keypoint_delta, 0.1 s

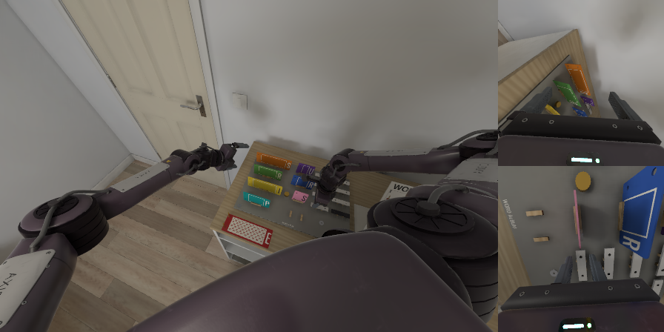R 306 703 344, 0 100 0, 34 0 94, 32. L -42 569 504, 62 55 55, 48 -83 29, 110. Base. Head -26 52. Camera 754, 0 79 62, 100 0 0

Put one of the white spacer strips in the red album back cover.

R500506499 L500500500 B500500500
